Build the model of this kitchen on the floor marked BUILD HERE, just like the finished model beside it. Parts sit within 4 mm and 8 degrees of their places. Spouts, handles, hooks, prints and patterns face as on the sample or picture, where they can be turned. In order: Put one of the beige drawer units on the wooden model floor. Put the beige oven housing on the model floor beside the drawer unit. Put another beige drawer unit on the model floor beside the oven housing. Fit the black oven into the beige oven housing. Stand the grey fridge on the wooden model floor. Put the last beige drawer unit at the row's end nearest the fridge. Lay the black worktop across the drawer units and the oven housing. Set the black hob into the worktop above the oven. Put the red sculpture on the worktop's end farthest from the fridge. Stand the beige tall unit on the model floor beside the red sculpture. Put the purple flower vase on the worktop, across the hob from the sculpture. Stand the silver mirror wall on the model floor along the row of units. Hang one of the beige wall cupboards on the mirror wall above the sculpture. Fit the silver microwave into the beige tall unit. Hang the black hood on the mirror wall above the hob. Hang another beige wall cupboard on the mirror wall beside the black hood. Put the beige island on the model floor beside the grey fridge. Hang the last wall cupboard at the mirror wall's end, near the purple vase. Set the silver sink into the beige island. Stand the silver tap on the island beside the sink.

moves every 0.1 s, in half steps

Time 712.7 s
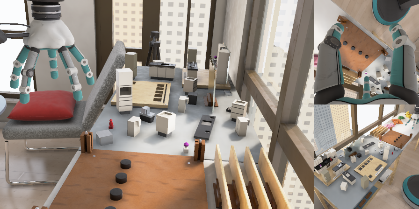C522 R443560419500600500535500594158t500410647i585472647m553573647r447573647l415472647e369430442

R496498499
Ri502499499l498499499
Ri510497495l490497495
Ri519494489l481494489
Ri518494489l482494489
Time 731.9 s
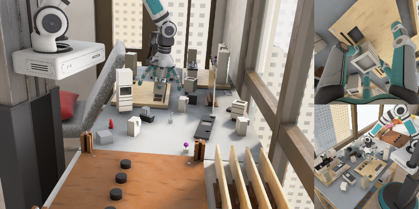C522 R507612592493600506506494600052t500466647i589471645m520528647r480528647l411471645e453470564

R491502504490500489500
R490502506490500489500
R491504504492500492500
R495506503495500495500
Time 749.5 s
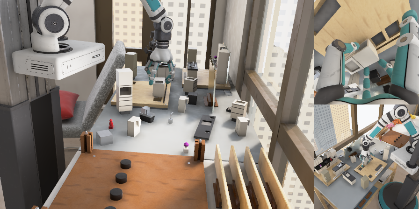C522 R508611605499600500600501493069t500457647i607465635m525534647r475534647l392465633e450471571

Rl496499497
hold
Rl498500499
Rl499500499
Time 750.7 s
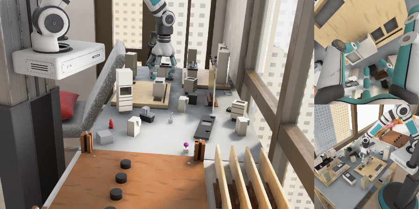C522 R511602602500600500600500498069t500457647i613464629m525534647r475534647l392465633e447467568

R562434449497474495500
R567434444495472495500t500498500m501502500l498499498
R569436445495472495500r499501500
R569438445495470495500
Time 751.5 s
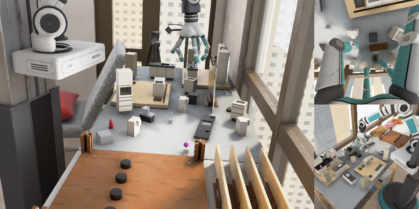C522 R542577578510599495591493542074t500454646i613464629m526537647r473537647l391465633e449466557

R582480434491466494500
R582492434491466494500
R580504433489466493500
R580514433489466493500
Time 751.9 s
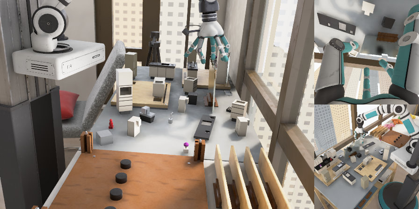C522 R561575563515598491577494564074t500454646i613464629m526537647r473537647l391465633e459472553

R580524435489466493500
R575538438489468493500
R570552443491470494500
R559568453493474496500
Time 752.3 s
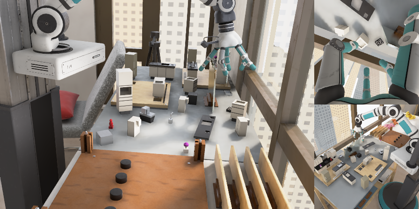C522 R578583549521597489559497581074t500454646i613464629m526537647r473537647l391465633e471483549

R547580460493480496500
R534582471493486496500
R524574479495490497500
R511554490499494498500
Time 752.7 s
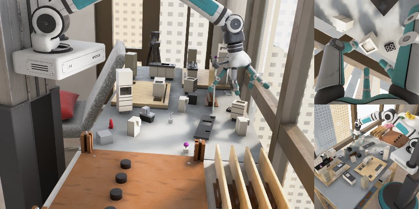C522 R587600542523596487548500588074t500454646i613464629m526537647r473537647l391465633e480496547

R501532496
R496512499
hold
hold
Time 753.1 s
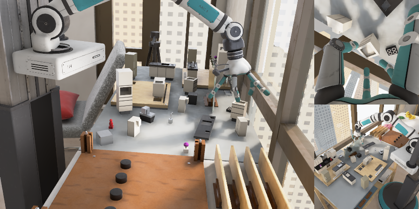C522 R587605542524596487547500588074t500454646i613464629m526537647r473537647l391465633e481498547

R498498500
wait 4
R496506499
R496518499
R498532500
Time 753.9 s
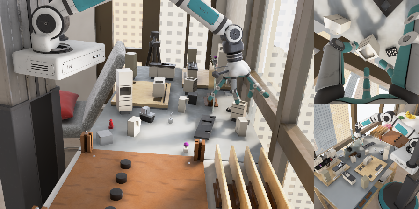C522 R587608542524596487547500588074t500454646i613464629m526537647r473537647l391465633e482499547

R498538500t500501500m499498500r501499500
R496534501500502500500t500505500m497496500r503496500
R496524501
Rt500504500m498497500
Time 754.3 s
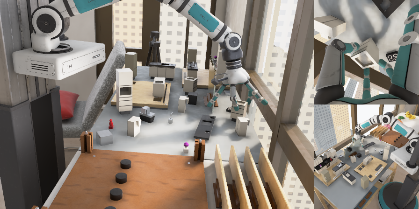C522 R587615542524596487548500588066t500459646i613464629m524533647r476533647l391465633e484503547

R496502499t500503499i499500501m498497499r502497499
Rt500501500i500499500m500499500r501499500
Rt500504500m498497500r502497500
Rt500506501m498497501r502497501
Rt500504500m497497500r503496500
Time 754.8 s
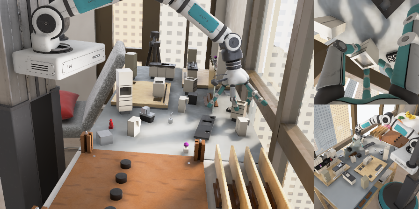C522 R587615542524596487548500588059t500463646i612463629m522531647r478531647l391465633e484504547

Rt500504500m497496500r503496500
Rt500501500m499499500r501499500
Rt500504499i500501500m498497499r502497499l497499497
Rt500508497i496502503m497495498r503495498l500500499
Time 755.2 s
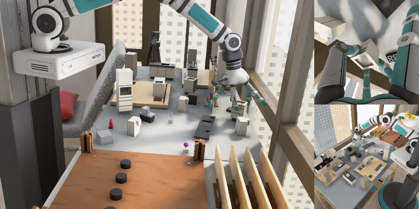C522 R587615542524596487548500588054t500465647i611464630m521529647r479529647l392465633e484504547

Ri493503506r504494498l503501503
R499492498t500508497i493502506m496494498r504494498l505501504
R499482498i495502504l505501503
R498474500i497501502l504501503
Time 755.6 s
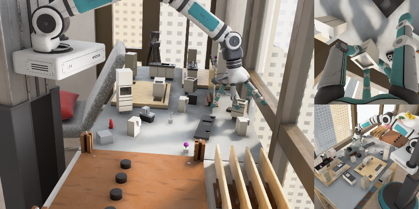C522 R587613542524596487548500588052t500466646i602467639m520528646r480528647l398467638e483503547

R496474499l504501503
R496480499i498501501r503494498l506502504
R498488500i496501502l503501502
Ri496501503l500501500
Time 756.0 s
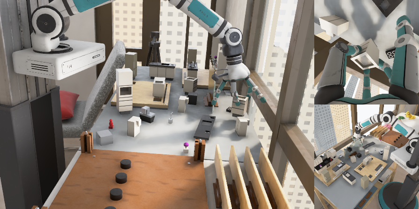C522 R587610542524596487548500588052t500466646i598468641m520528646r480528647l402468641e482501547

Ri495502503l501501500
hold
R496490499i500500499l503501502
R494480501i499500500m497494498l505501503
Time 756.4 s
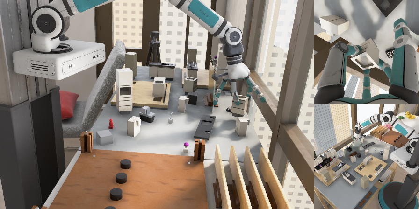C522 R587609542524596487548500588052t500466646i595470643m520528646r480528647l404469642e482501547

R490460506500502498500i498500501
R485436511500506500500i495501502l502500501
R482414514500508500500
R479402518500508500500i497501501l500501500
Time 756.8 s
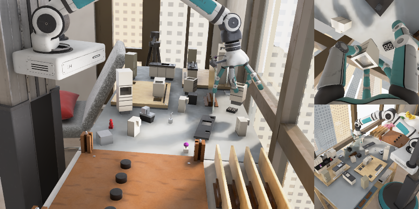C522 R584595545524596486552500585052t500466646i590470644m520528646r480528647l407469644e478493548

R477394519500508500500
R474392522500510500500
R468398529502512500500
R458406537502516500500i499501501r503493498l501500500
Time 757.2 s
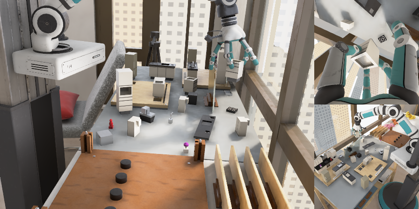C522 R578573551523596484559499581052t500466646i590471645m520528646r480528647l407471644e469481550

R447420549500522500500
R436436560500526500500
R428454567500528500500l502500501
R423472572500530500500
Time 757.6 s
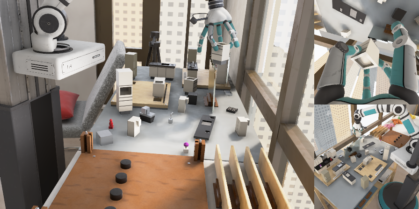C522 R564561565520596480574499568052t500466646i589471645m520528646r480528647l409471644e458472555

R422488573500532500500
R422500575500532498500
R420508573499532498500
R420516573499532498500
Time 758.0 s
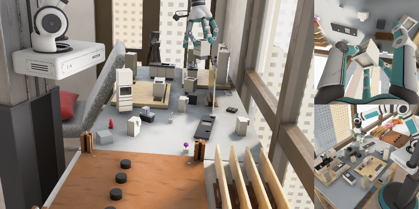C522 R548562581516595475588498548052t500466646i589471645m520528646r480528647l410471645e449467561

R422524573499532498500
R425530572499532498500
R425536570499530498500
R426542568499528498500
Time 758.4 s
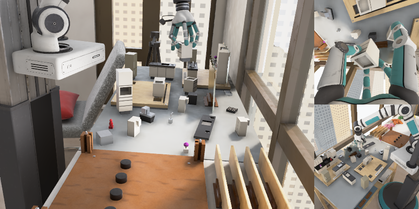C522 R532569597512595470596496526052t500466646i589471645m520528646r480528647l410471645e445466568

R428546567499528496500
R430548567499528496500
R430550565499528496500
R431550563497528495500
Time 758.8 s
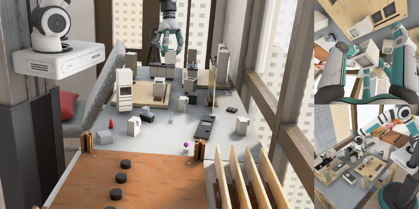C522 R517580612509594466600493506052t500466646i589471645m520528646r480528647l410471645e444469576

R439548555497524495500
R453548542499518496500
R471548526500512498500
R485550511
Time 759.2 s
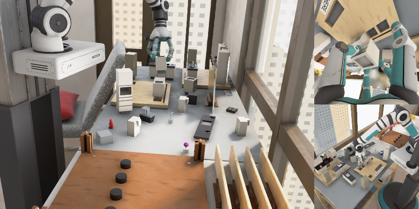C522 R508592620507593464599490494052t500466646i589471645m520528646r480528647l410471645e444473584

R493552502
R498552500m498494498r502493498l501500500
R499546498
R499534498
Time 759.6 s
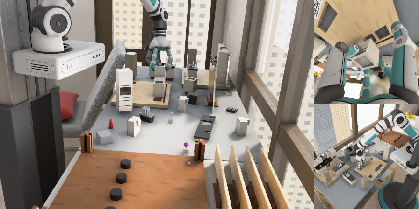C522 R508603621507593464599491494052t500466646i589471645m520528646r479528647l411471645e448478588

R499520498
hold
hold
hold
hold
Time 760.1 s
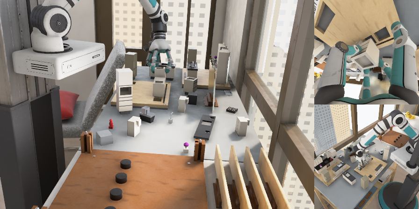C522 R508605621507593464599490494052t500466646i589471645m520528646r479528647l411471645e449479589

hold
hold
R498510500
R499520498
R498518493
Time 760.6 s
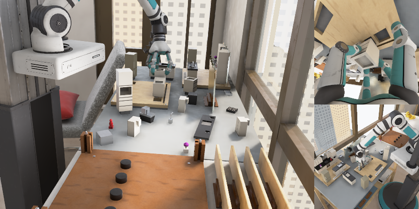C522 R508607620507593464599490494052t500466646i589471645m520528646r479528647l411471645e449480590

R496508491
R496504491
R498502493
R499504498498502500500
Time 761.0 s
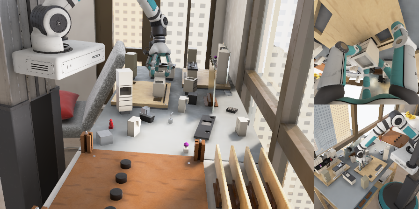C522 R508609619507593464599490494052t500466646i589471645m520528646r479528647l411471645e450480589

R498504500
R496504501500500500500
hold
R496498499501500502500
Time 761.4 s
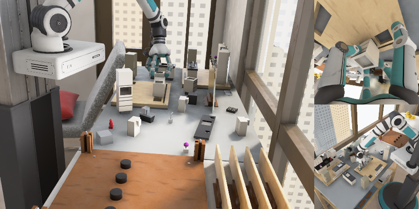C522 R507610619506593464599491493052t500466646i589471645m520528646r479528647l411471645e450481590

R498498500505500503500
R501502496509500506500
R504502491510500509500
R506502491510500511500
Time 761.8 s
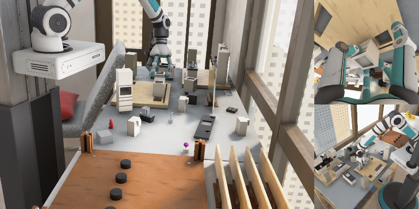C522 R508611619501595469600496493052t500466646i589471645m520528646r479528647l411471645e452481588

R504502493510500509500
R501506494
R499506496
R498508500
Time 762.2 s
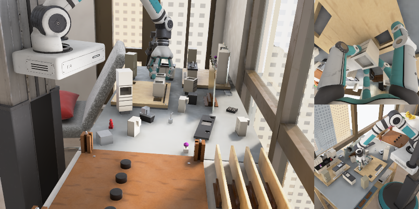C522 R509612618498596473600500493052t500466646i589471645m520528646r479528647l411471645e453481587

R498506500
hold
R497500497
hold
R498498500
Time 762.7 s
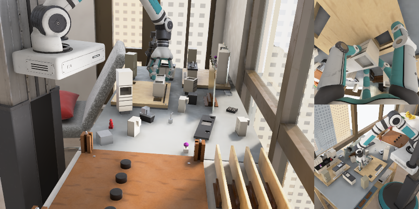C522 R509613618498596473600500493052t500466646i589471645m520528646r479528647l411471645e454482587

R498498500t500506498m499495498r502495498
Rt500502500m500498500r501498500
R499500498t500499500m500501500r500501500
Rm500501500r499501500
Rm501501500
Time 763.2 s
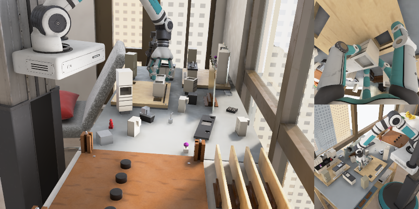C522 R509614618498596473600500493055t500464646i589471645m520529646r479529647l411471645e454482587

Rt500499500m501501500r499501500
Rt500497500m502503500r498502500
Rt500492500i508497496m504505500r495506500l492498496
Rt500494500i513496492m504505500r496505500l487496492
Ri518494488l487496492
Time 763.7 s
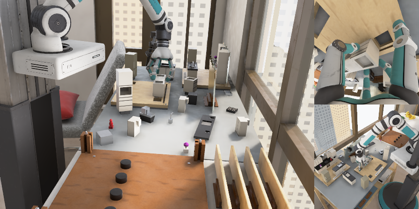C522 R509614618498596473600500493066t500458647i595469643m524533647r476533647l405469642e454482587

Ri515495489l487496491
Ri512496491l490497493
Rl492497494
Ri504498496l494498495
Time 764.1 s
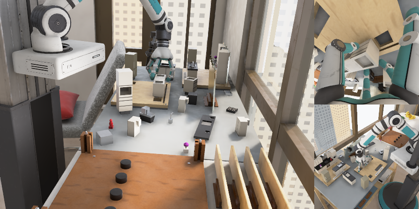C522 R509614618498596473600500493069t500457647i611464631m525535647r475535647l392465633e454482587

Rl495498496
hold
Ri501500499
R498496500
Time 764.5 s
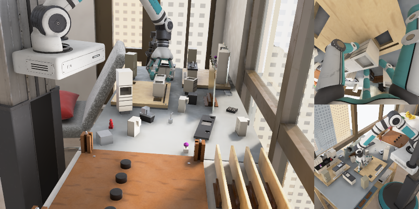C522 R509614618498596473600500493069t500457647i612463629m525535647r475535647l387463629e454482587

R498488500
R499476498
R502460490502502500500
R513450481504502499500t500498500m501501500r499501500
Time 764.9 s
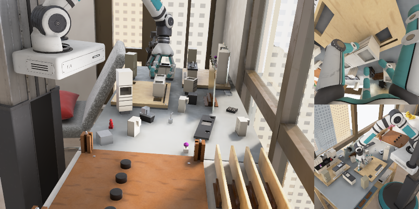C522 R510608617498596474600500492069t500457647i612463629m525535647r475535647l387463629e452480585

R530460462509504498500t500495500m503504500r497504500
R542476447513506499500t500492500m505507500r495507500
R550486438515506498500t500490500m506509500r494509500
R550490438517506498500t500489500m507510500r493510500
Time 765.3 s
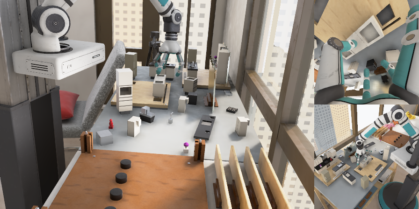C522 R519603606499599483599499488087t500448647i612463629m530542647r470541647l387463629e453475577

R550492438517508498500t500488500m507510500r493510500
R550496438515508498500
R548506440515506498500m503504500
R545516443515506498500
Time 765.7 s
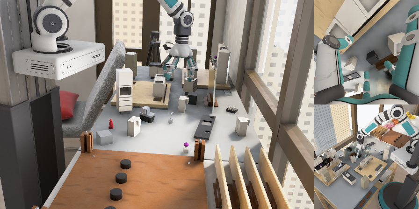C522 R530604593499600495598500483106t500439647i612463629m536550647r464549647l387463629e458475567

R533534457511504499500
R521548472507502498500
R508544485
R501528494
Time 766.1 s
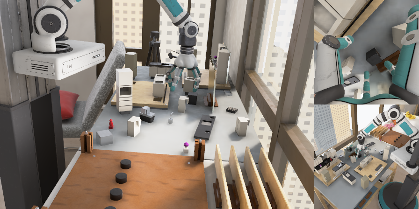C522 R535613588500600500598500481107t500438647i612464629m536550647r464550647l387463629e464479564

R498512500
hold
hold
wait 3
R496504499
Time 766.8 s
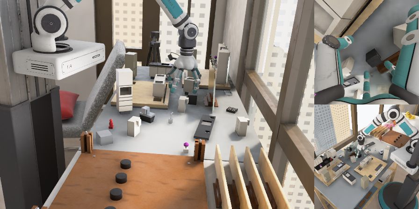C522 R535614588500600500598500481107t500438647i612464629m536550647r464550647l387463629e465480565

R497514497
R497526497
R499534498500498500500t500502500m499499500r501499500
R497530497t500505500m497496500r503497500
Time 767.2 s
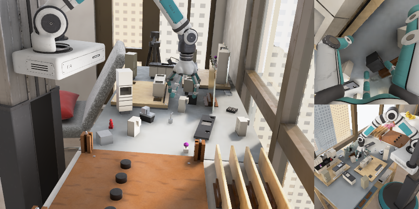C522 R535621588500600500598500482106t500439647i612464629m536549647r464550647l387463629e467483565

R497518497
R497508497t500504500r503496500
Rt500504500i499500501m498497500
R498498500t500501500i501500500m500499500r500499500
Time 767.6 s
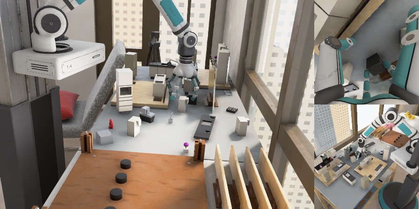C522 R535623587500600500598500482096t500445647i612463629m533546647r467546647l387463629e469485566

Rt500502500i500500501m499498500r501498500
Rt500506499i497501503m497495499r503495499l502501502
Rt500503500i499500500m498497500r502498500l500501500
Rt500504500m497496500r503496500l500500499
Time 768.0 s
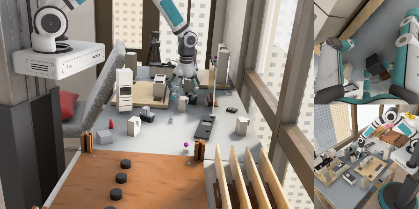C522 R535622588500600500598500482088t500449646i609465633m531542646r469543647l388464630e469485566

Rt500503500i503499497l499500499
Rt500508499i501500499m496495499r504494499l504501503
Rt500501500i504499496m499499500r501498500l499500500
Ri503499498
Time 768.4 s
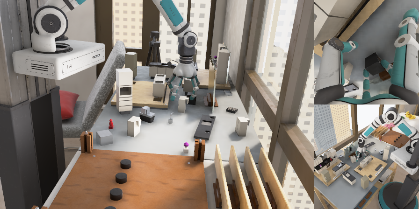C522 R535622588500600500598500482081t500453646i608465633m530539646r470539647l389464630e469485566

Ri502499498r501501500l498499498
Ri504499496
Ri503499497
hold
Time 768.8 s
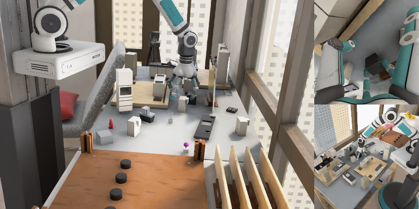C522 R535622588500600500598500482083t500451646i612464630m530540647r470540647l388463629e469485566

Rm499501500r502500500
R498496500
R498488500m498501500
R498478500m498500500
R496474499
